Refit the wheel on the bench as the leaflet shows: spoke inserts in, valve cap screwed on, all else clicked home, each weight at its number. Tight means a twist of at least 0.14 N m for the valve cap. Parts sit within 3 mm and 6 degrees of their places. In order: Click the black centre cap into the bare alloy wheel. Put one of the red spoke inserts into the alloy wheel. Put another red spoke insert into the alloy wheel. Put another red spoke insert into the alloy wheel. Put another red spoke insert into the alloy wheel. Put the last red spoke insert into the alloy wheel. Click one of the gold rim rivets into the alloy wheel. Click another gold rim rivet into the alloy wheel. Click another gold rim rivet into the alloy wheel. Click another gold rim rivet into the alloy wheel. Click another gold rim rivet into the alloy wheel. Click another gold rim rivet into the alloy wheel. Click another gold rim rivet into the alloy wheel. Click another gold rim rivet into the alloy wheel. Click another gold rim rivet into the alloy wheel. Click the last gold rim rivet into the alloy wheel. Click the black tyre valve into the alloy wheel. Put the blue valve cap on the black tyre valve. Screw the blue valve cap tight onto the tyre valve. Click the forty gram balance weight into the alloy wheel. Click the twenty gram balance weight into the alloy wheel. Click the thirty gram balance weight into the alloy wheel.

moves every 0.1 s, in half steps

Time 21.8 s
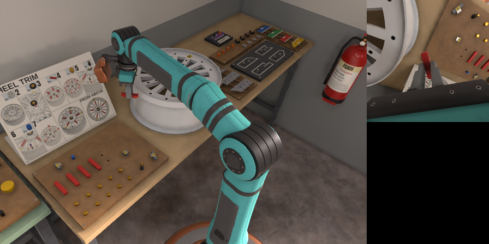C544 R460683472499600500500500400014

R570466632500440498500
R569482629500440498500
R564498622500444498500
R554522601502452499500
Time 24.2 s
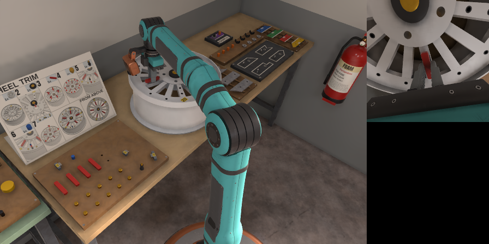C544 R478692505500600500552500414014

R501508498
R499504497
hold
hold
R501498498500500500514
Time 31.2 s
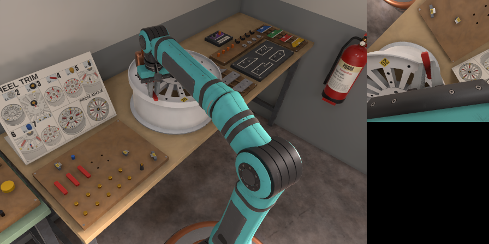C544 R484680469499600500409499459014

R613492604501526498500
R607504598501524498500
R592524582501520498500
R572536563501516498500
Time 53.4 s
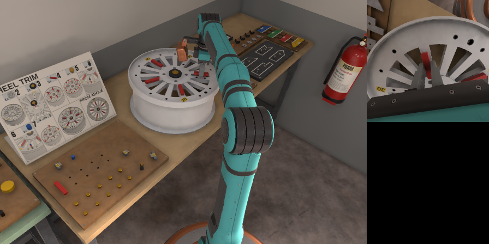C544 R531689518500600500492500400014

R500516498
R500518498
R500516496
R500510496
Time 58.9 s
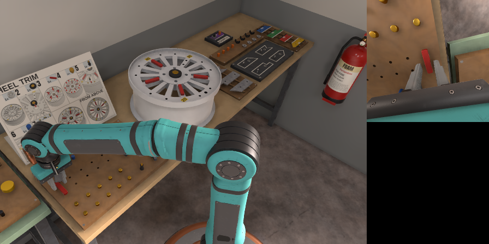C544 R407725391500600500434500425028

R503512500
R503526500
R503532503500498500500
R503526503
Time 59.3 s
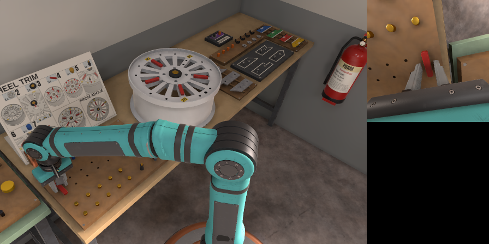C544 R407729392501600500435501424028

R503514500
R503504500501500502472
hold
hold
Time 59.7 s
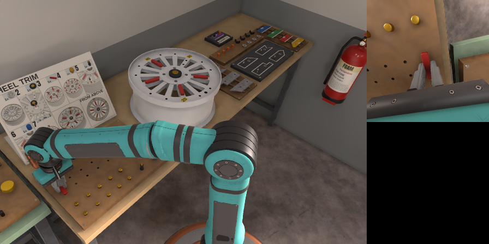C544 R407731392500600501435501424014

hold
R502494499
R502484499
R503470500
R508446506
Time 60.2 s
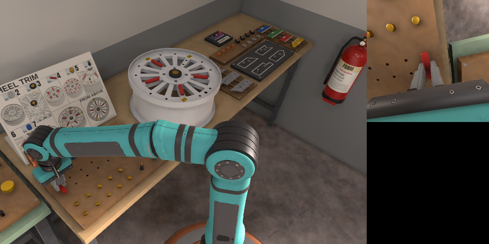C544 R407728392500600501435501424014

R516424518500504500500
R531404542500510500500
R546392566500516500500
R565394590500520500500
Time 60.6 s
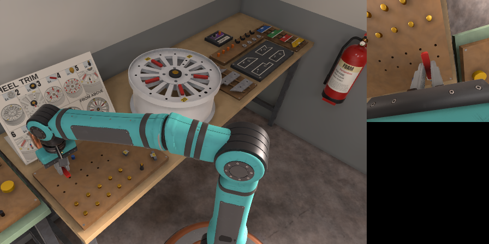C544 R412711400500600500430500429014

R575406602500524500500
R582418614500526500500
R585428618501528499500
R588438623501528498500
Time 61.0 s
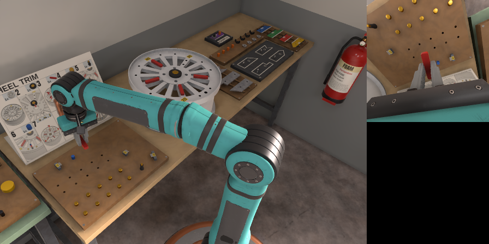C544 R426697420499600500419499441014

R590444626501530498500
R589450628501530498500
R589454629501530498500
R590460629501530498500
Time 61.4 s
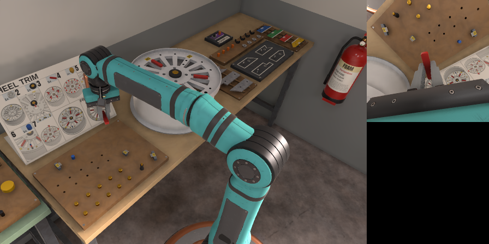C544 R442688443499600499410499457014

R593464630501530498500
R593468631503530499500
R592470633503530499500
R592472633503530497500
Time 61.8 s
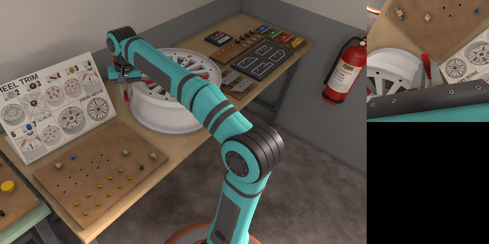C544 R458682466499600500403499475014

R593476633501530496500
R592480633500530498500
R593482631500530498500
R593486632502530498500
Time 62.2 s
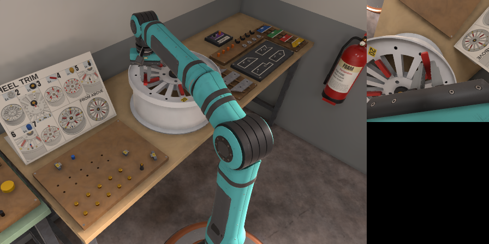C544 R475678490500600499400500494014

R594488633502532498500
R594492634502532498500
R593496633500532498500
R592502633502530500500
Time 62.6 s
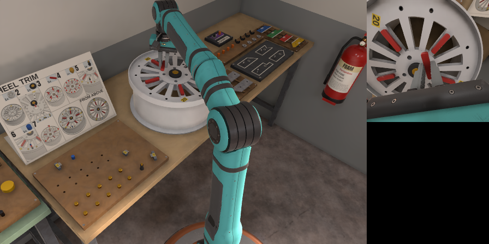C544 R491677514500600499401500513014

R591508633502530500500
R591514628502530500500
R586522621500528498500
R574532605500524498500
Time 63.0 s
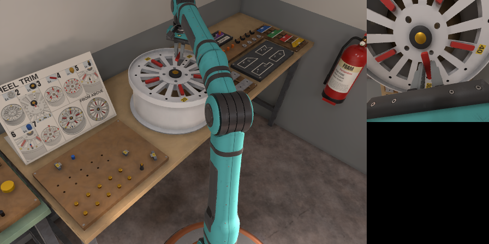C544 R507680537500600499405500531014

R559540585501520498500
R538542555502514499500
R520538531502508499500
R509526512
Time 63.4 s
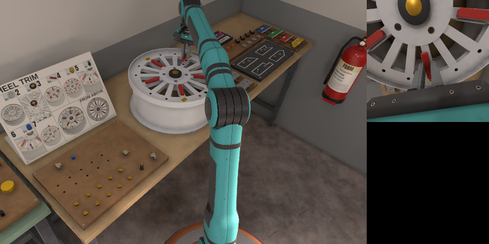C544 R514687547500600500408500538014

hold
hold
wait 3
R498496496
R496496495
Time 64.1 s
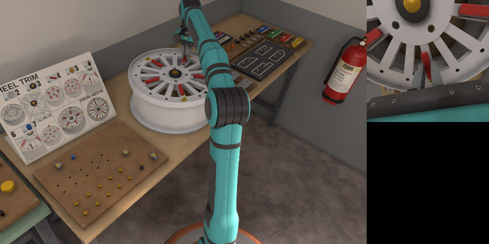C544 R514688547500600500408500539014

hold
R498498496
hold
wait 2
R501504497
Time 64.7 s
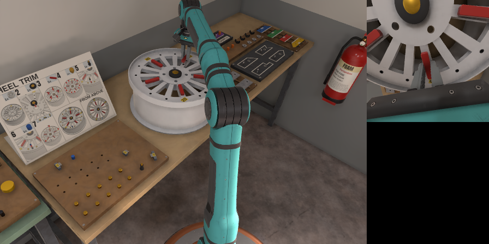C544 R513688547500600500408500539014

R501512497
R501518497
R498518496
R498514496
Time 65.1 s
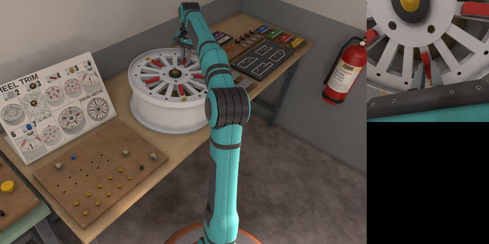C544 R513692547500600500408500539014

R498508496
hold
R501500497
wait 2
R501498497500500500514
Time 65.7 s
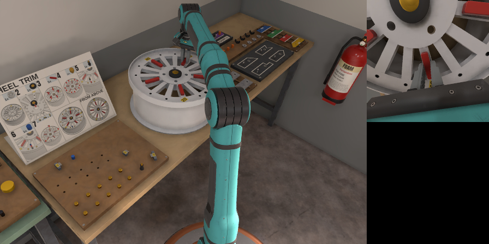C544 R513693547500600500408500539014

R501496497
R499494498
R498488496
R498482496
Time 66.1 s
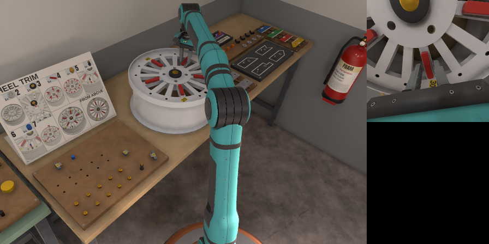C544 R513693547500600500408500539028

R500470494
R493452479502496499500
R482438458502490499500
R465436419500478500500
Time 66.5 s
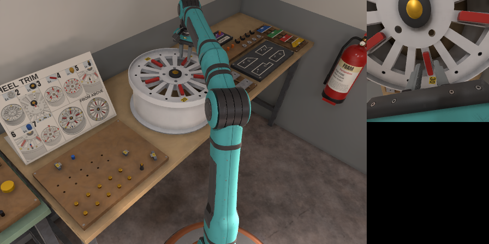C544 R512686544500600500407500536028

R451444386500470500500
R441460362500464500500
R438472351500462500500
R437488350500460500500
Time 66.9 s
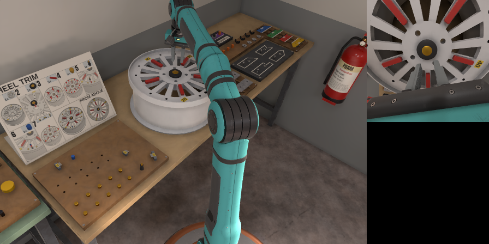C544 R502678522501600500401501517028

R435498351500460500500
R435504350498460500500
R434510348498460502500
R436516348498460502500
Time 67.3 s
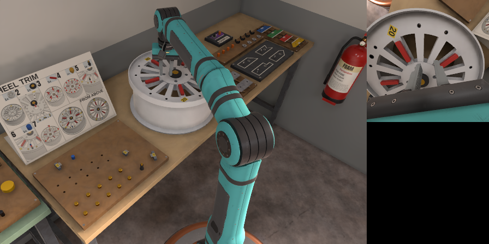C544 R491679495501600500400501491028

R435520350500460502500
R436526351500460500500
R436532351500460500500
R438538353498462501500
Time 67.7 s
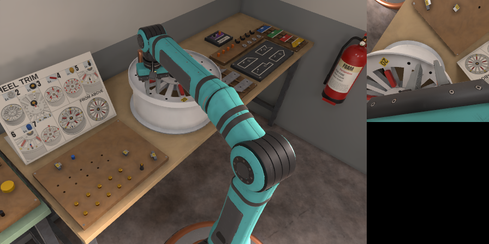C544 R479683469501600501406501467028

R437542355497462501500
R439550357497462501500
R438556358499462502500
R441566362499464502500
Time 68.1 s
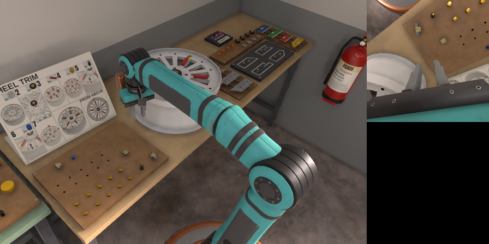C544 R468692443501600501416501445028

R443574367499466502500
R447588379499468502500
R454598392499472502500
R464600415499478501500
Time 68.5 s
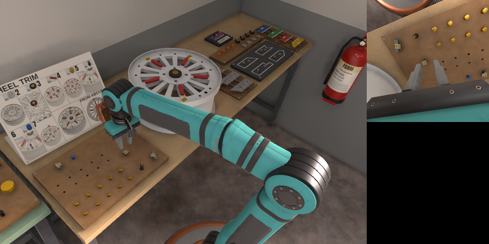C544 R458707421501600501429502430028

R474594441499484501500
R484580466
R492562483499496501500
R498536491
